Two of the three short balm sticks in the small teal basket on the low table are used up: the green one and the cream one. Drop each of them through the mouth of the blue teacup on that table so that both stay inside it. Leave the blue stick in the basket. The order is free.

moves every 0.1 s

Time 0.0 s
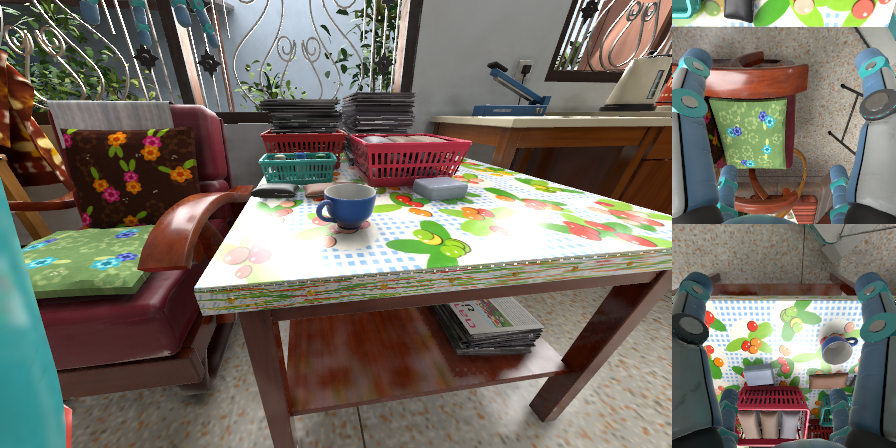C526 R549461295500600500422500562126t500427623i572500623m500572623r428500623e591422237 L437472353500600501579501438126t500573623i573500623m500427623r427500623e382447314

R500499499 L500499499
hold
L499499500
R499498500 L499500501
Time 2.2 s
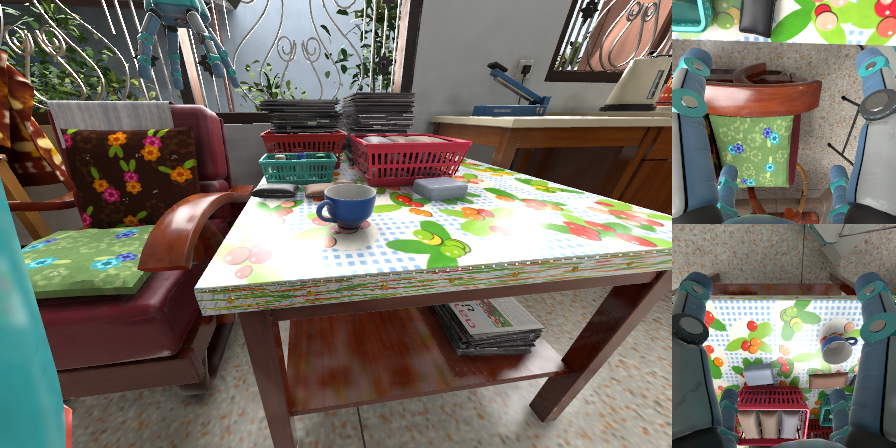C526 R549461295500600500422500562126t500427623i572500623m500572623r428500623e591422237 L439485365505600498581495441126t500573623i573500623m500427623r427500623e385456321

L506507508e505505507
L506506508e506503507
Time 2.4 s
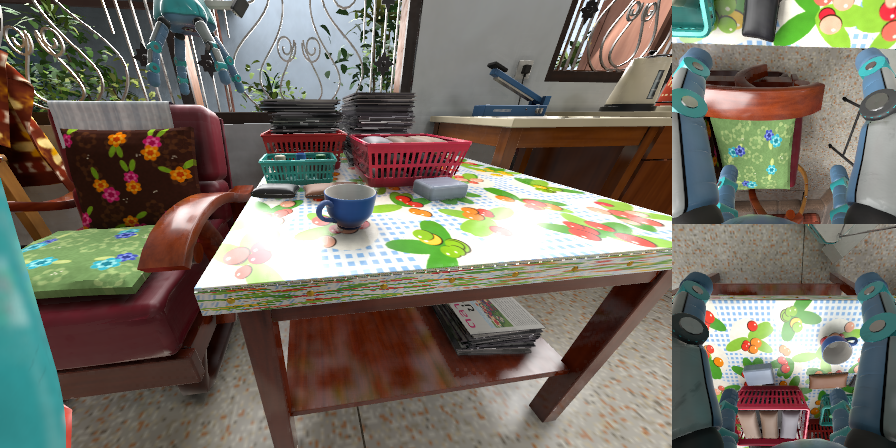C526 R549461295500600500422500562126t500427623i572500623m500572623r428500623e591422237 L441487367504600498581495441126t500573623i573500623m500427623r427500623e387457323

L507506508500501500500e507504508
L507505508e507503508
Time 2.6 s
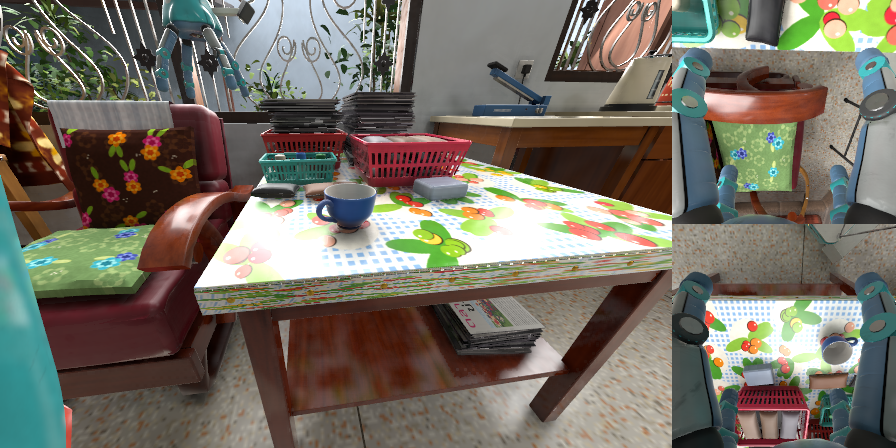C526 R549461295500600500422500562126t500427623i572500623m500572623r428500623e591422237 L442488369504600498580495441126t500573623i573500623m500427623r427500623e388458325

L507504508500501500500e507503508
L506503507501501501500e507501507
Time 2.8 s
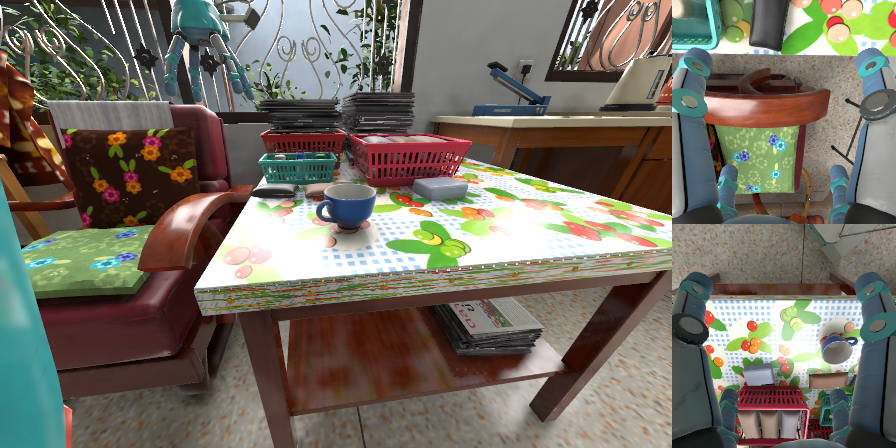C526 R549461295500600500422500562126t500427623i572500623m500572623r428500623e591422237 L444490371504600497580495440126t500573623i573500623m500427623r427500623e390458326

L506502507501501501500e507499506
L506502506e506498505
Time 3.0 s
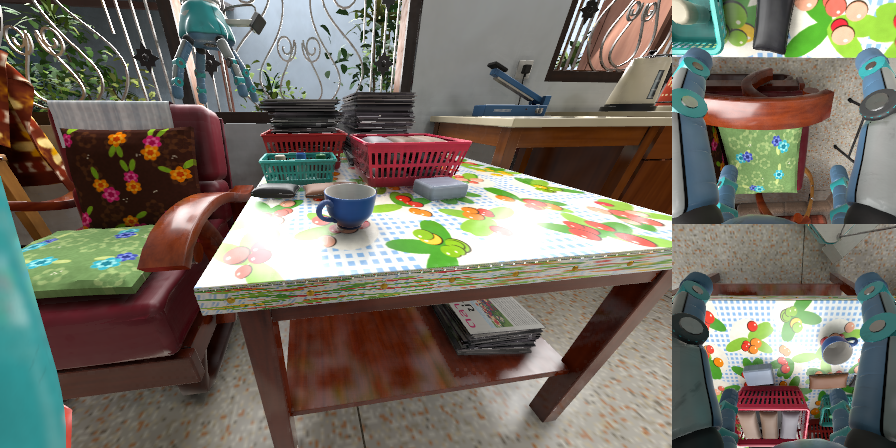C526 R549461295500600500422500562126t500427623i572500623m500572623r428500623e591422237 L445490373503600498580496440126t500573623i573500623m500427623r427500623e391458328

L506501506501501501500e506498505
L505500505e506499505
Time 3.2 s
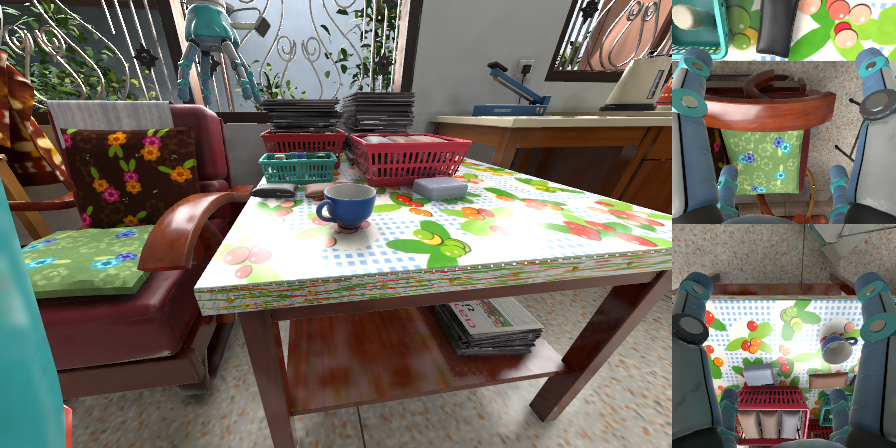C526 R549461295500600500422500562126t500427623i572500623m500572623r428500623e591422237 L446491374502600498579497439126t500573623i573500623m500427623r427500623e393458329

L504500505501501501500e505499504
L504500504e505498504
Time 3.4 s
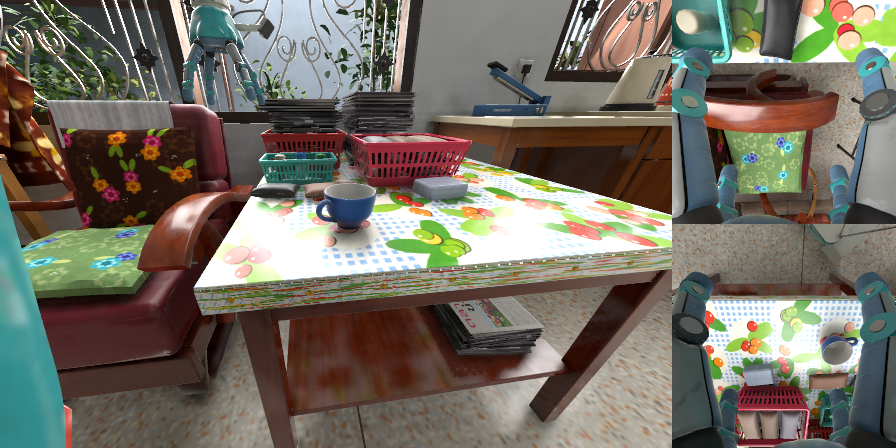C526 R549461295500600500422500562126t500427623i572500623m500572623r428500623e591422237 L447491375502600499579498439126t500573623i573500623m500427623r427500623e394457330

L503499503e504497503
L503499503501500501500e503498502
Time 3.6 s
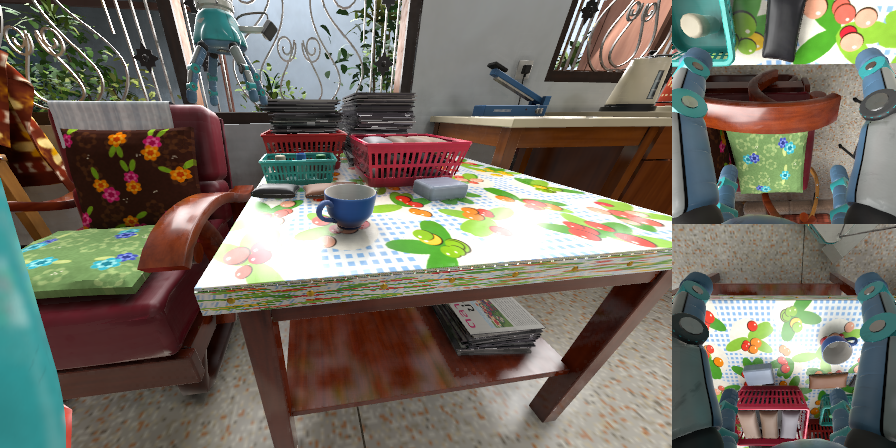C526 R549461295500600500422500562126t500427623i572500623m500572623r428500623e591422237 L448491376501600499579498439126t500573623i573500623m500427623r427500623e395457331

L502499502e503498502
L501499501e502498501
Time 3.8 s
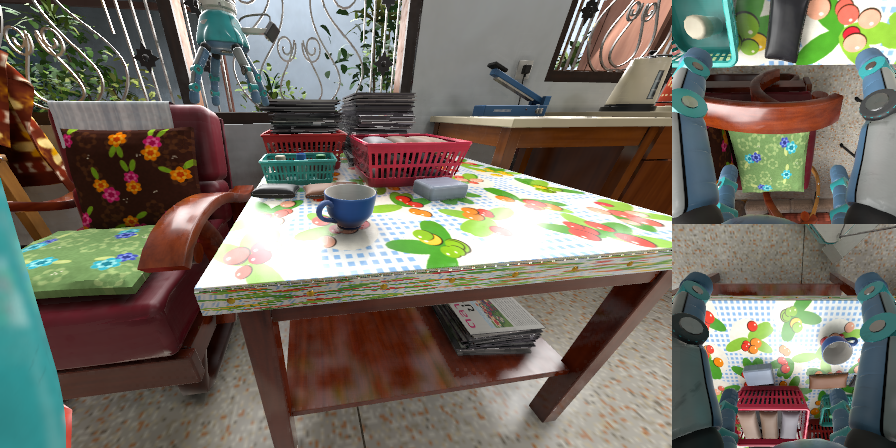C526 R549462295500600500422500562126t500427623i572500623m500572623r428500623e591422237 L449491377500600500579500438126t500573623i573500623m500427623r427500623e395457331

L500498501e502498501
L501498501500501500500e502498501
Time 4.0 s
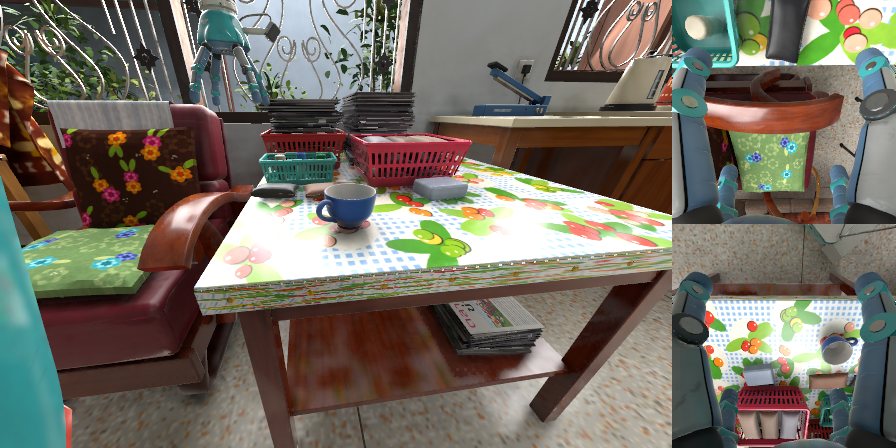C526 R549461295500600500422500562126t500427623i572500623m500572623r428500623e591422237 L449491377500600500579500439126t500573623i573500623m500427623r427500623e396456331

Le501500501
hold
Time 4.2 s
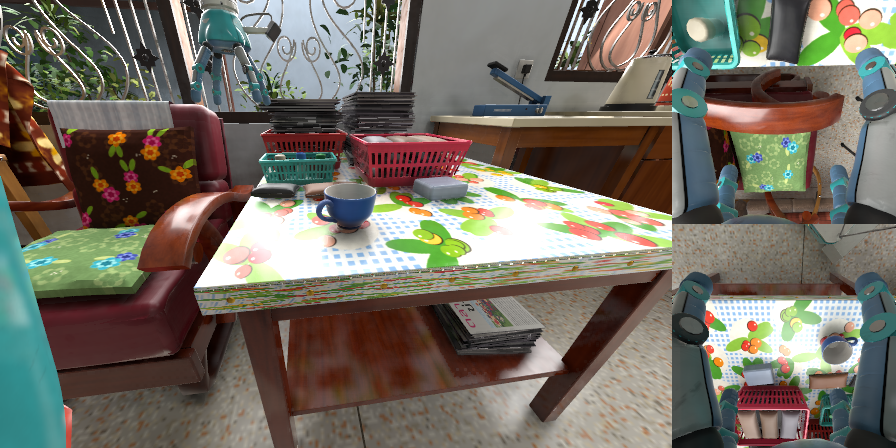C526 R549461295500600500422500562126t500427623i572500623m500572623r428500623e591422237 L449491378500600500578500438126t500573623i573500623m500427623r427500623e396456331

hold
hold
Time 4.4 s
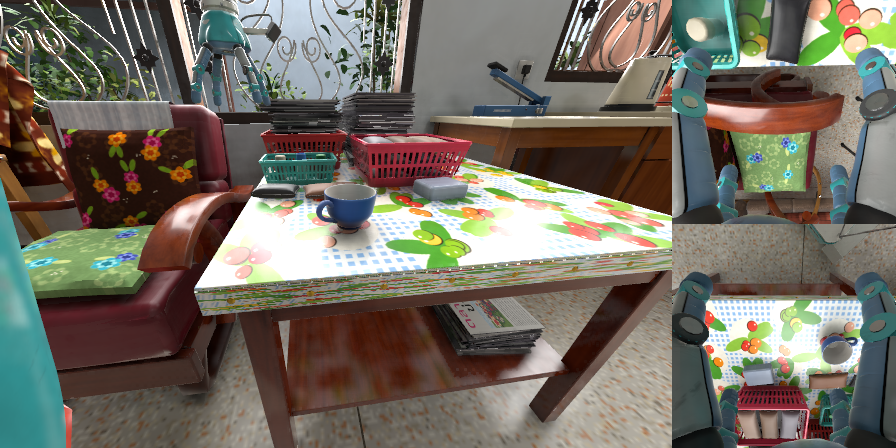C526 R549461295500600500422500562126t500427623i572500623m500572623r428500623e591422237 L449491378500600500578500438126t500573623i573500623m500427623r427500623e396456331

hold
hold
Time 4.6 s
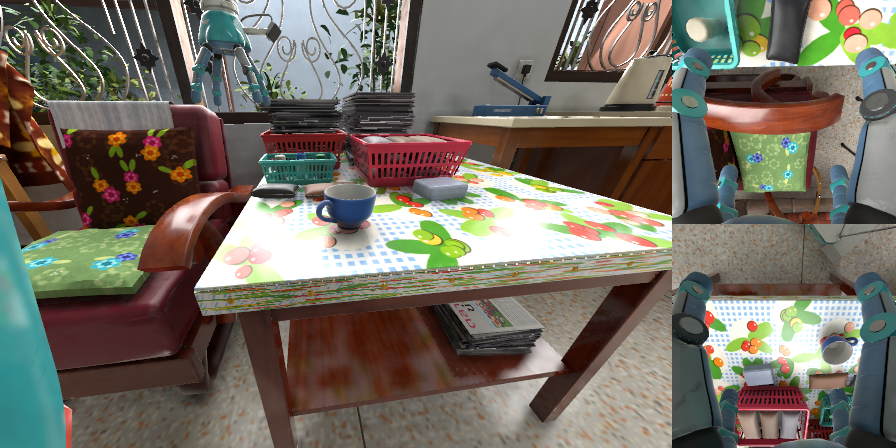C526 R549461295500600500422500562126t500427623i572500623m500572623r428500623e591422237 L449491378500600500578500438126t500573623i573500623m500427623r427500623e396456331

L499498499
L499497498
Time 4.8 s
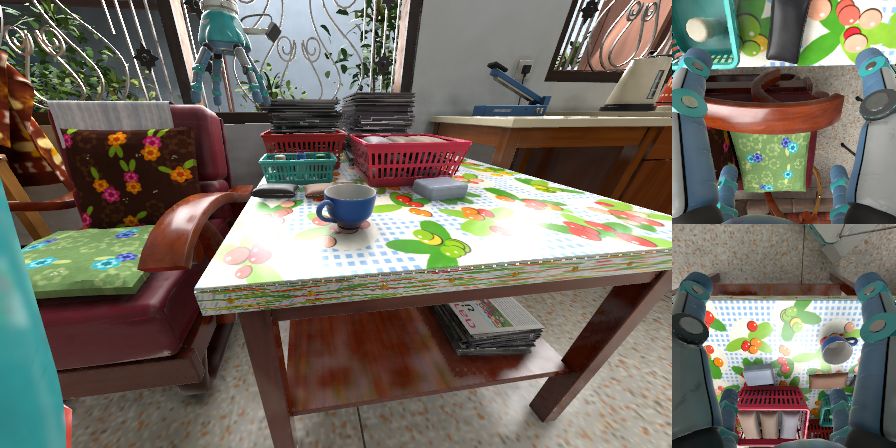C526 R549461295500600500422500562126t500427623i572500623m500572623r428500623e591422237 L449491377500600500578500438126t500573623i573500623m500427623r427500623e396456331

hold
hold
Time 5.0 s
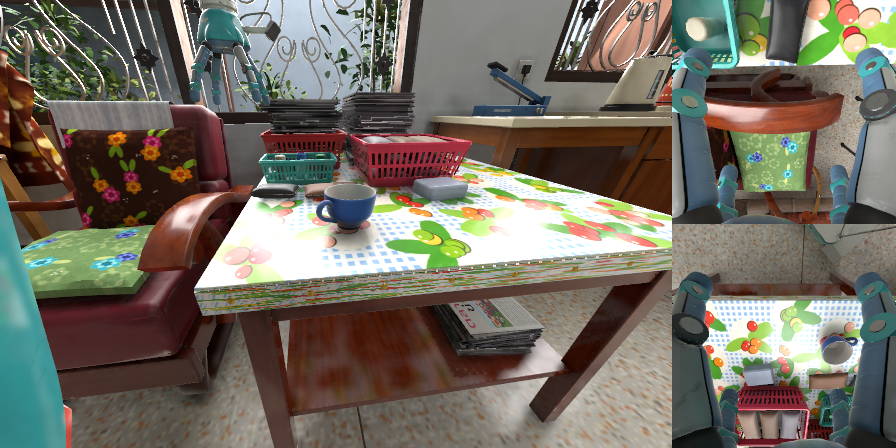C526 R549461295500600500422500562126t500427623i572500623m500572623r428500623e591422237 L449491377500600500578500438126t500573623i573500623m500427623r427500623e396456331

hold
L500500502t500494500i494500500m500506500r506500500
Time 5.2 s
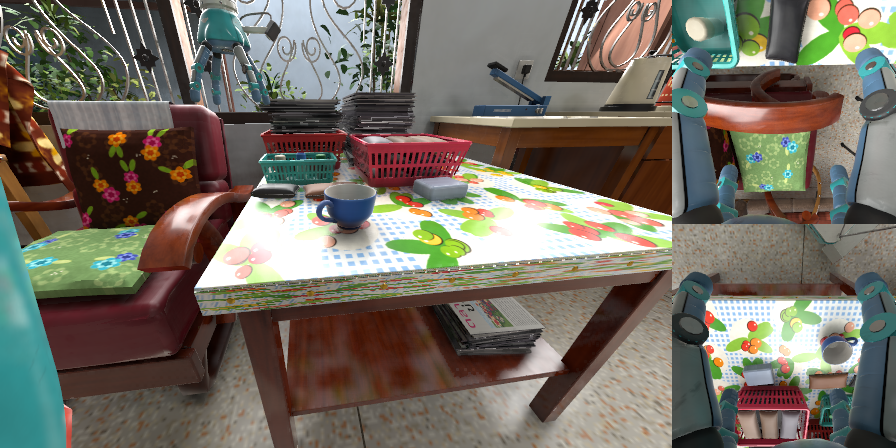C526 R549461295500600500422500562126t500427623i572500623m500572623r428500623e591422237 L449491377500600500578500438126t500573623i573500623m500427623r427500623e396456331

L502502505t500488500i488500500m500512500r512500500
L504503509t500489500i488500500m500512500r512500500
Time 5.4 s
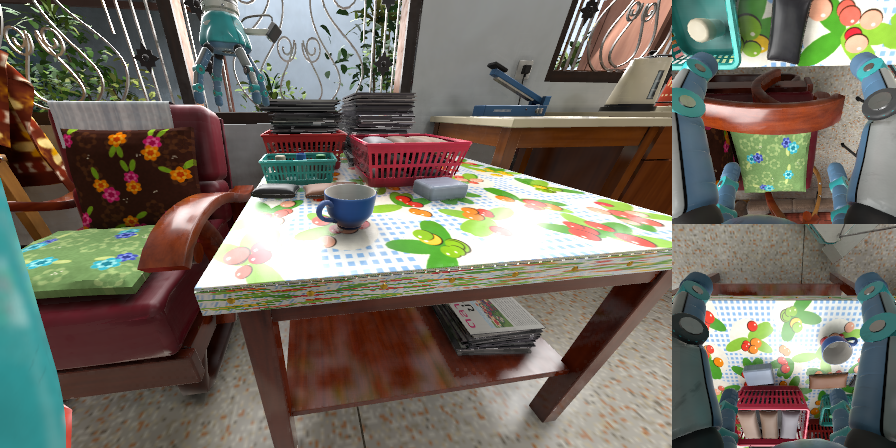C526 R549461295500600500422500562126t500427623i572500623m500572623r428500623e591422237 L449492378500600500578499438119t500566624i566500624m500434624r434500624e397457332

L505504512t500491500i489500500m500511500r511500500
L507507515t500494500i489500500m500511500r511500500
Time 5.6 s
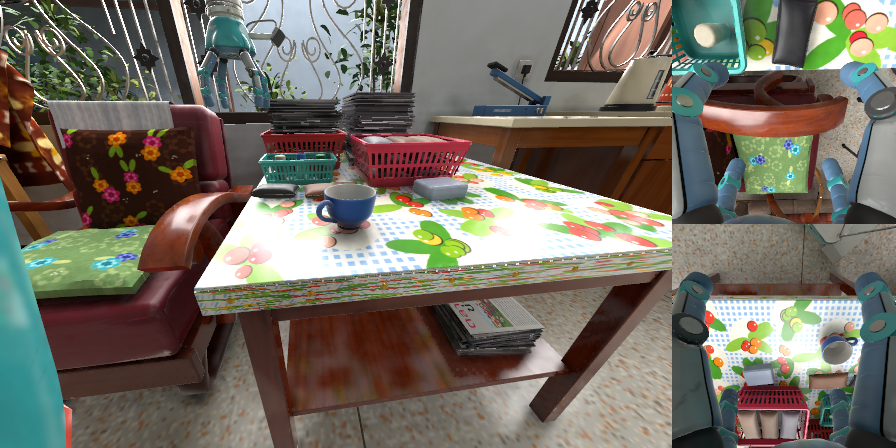C526 R549461295500600500422500562126t500427623i572500623m500572623r428500623e591422237 L450493381500600500578499438106t500560623i559500623m500441623r441500623e399460334

L508509518t500495500i489500500m500511500r511500500
L509510520t500495500i489500500m500511500r511500500
